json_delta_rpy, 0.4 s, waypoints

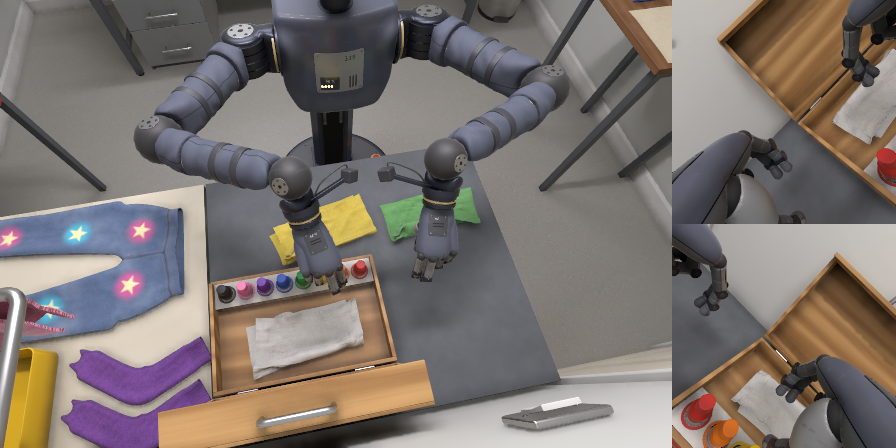R 630 -93 144, 8 2 -100, 96 27 9, 43, tips 15 18 124, 24 76 125, 6 76 125, -10 40 66, -21 39 59. L 629 93 135, 11 -3 -99, -97 20 -11, 43, tips 15 -17 124, 23 -76 125, 7 -76 126, -10 -40 66, -21 -39 59. Base. Camera 855 -103 863, -41 5 -91, 14 99 -1

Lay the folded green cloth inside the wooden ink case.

{"right": {"position": {"x": -76.0, "y": 128.2, "z": -14.0}, "rotation": {"roll": -0.8, "pitch": 3.3, "yaw": -0.4}, "thumb": {"thumb_x": 0.1, "thumb_y": -0.2, "thumb_z": 0.0}, "index": {"index_x": 0.0, "index_y": 0.1, "index_z": 0.0}, "middle": {"middle_x": 0.0, "middle_y": 0.1, "middle_z": 0.0}, "ring": {"ring_x": 0.0, "ring_y": -0.1, "ring_z": -0.4}, "little": {"little_x": 0.3, "little_y": -0.1, "little_z": 0.0}}, "left": {"position": {"x": -75.9, "y": 138.3, "z": -6.2}, "rotation": {"roll": 1.3, "pitch": 4.1, "yaw": 1.0}, "thumb": {"thumb_x": -0.3, "thumb_y": 0.6, "thumb_z": -0.1}, "index": {"index_x": -0.1, "index_y": -0.2, "index_z": 0.7}, "middle": {"middle_x": 0.0, "middle_y": -0.1, "middle_z": 0.0}, "ring": {"ring_x": -0.1, "ring_y": 0.1, "ring_z": 0.0}, "little": {"little_x": -0.6, "little_y": 0.0, "little_z": -0.9}}}
